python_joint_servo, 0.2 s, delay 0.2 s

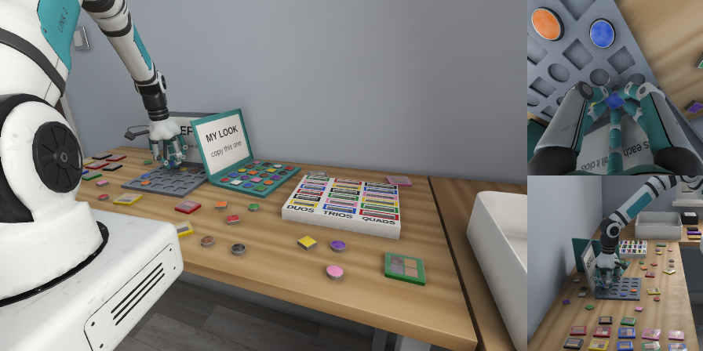R joints -27 40 87 -4 48 33, 626 276 37, 10 -1 -99, 99 -5 10, 28, tips 0 -22 147, 20 -6 146, 13 18 146, -12 18 147, -20 -7 146. Torso joints 531. Base. Camera -74 -318 333, 86 33 -38, 34 -94 -4
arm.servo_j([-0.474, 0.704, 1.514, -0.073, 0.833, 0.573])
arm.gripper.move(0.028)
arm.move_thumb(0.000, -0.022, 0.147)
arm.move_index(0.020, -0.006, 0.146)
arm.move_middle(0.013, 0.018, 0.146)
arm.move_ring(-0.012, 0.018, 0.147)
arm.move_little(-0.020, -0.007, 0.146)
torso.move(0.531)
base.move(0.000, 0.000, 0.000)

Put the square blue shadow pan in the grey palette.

arm.servo_j([-0.475, 0.721, 1.502, -0.079, 0.819, 0.569])
arm.gripper.move(0.013)
arm.move_thumb(0.000, -0.016, 0.145)
arm.move_index(0.014, -0.004, 0.144)
arm.move_middle(0.010, 0.012, 0.144)
arm.move_ring(-0.009, 0.011, 0.144)
arm.move_little(-0.014, -0.005, 0.144)
